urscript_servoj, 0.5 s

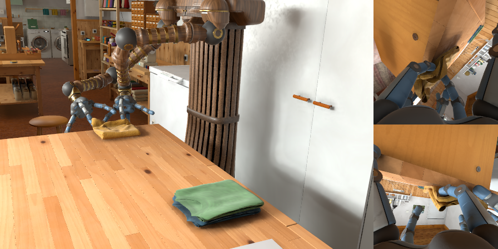R joints 35 47 -77 79 102 -67 -133, 681 70 886, -15 85 -50, -88 11 46, 195, tips 0 -144 157, 20 4 178, 0 120 173, -71 0 179. L joints -11 89 -135 102 81 -107 78, 512 74 882, 35 79 -50, -83 51 24, 195, tips 0 151 152, 15 0 179, 0 -121 173, -33 0 179. Torso joints 373. Base. Camera 1269 1853 1440, -52 -81 -28, -85 53 3
servoj([0.6134, 0.8159, -1.3472, 1.3714, 1.7736, -1.1677, -2.3129]) # right
rq_move(0) # right
set_thumb([0.000, -0.144, 0.157]) # right
set_index([0.020, 0.004, 0.178]) # right
set_middle([0.000, 0.120, 0.173]) # right
set_ring([-0.071, 0.000, 0.179]) # right
servoj([-0.1856, 1.5560, -2.3525, 1.7846, 1.4143, -1.8618, 1.3603]) # left
rq_move(0) # left
set_thumb([0.000, 0.151, 0.152]) # left
set_index([0.015, 0.000, 0.179]) # left
set_middle([0.000, -0.121, 0.173]) # left
set_ring([-0.033, 0.000, 0.179]) # left
set_torso([0.373])
set_base([0.000, 0.000, 0.0000])

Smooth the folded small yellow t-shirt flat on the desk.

servoj([0.6056, 0.8165, -1.3441, 1.3629, 1.7823, -1.1741, -2.3262]) # right
set_thumb([0.000, -0.138, 0.159]) # right
set_index([0.016, 0.000, 0.179]) # right
set_ring([-0.055, 0.000, 0.181]) # right
servoj([-0.1847, 1.5564, -2.3526, 1.7861, 1.4139, -1.8614, 1.3612]) # left
set_ring([-0.032, 0.000, 0.178]) # left
set_base([0.000, 0.000, 0.0005])
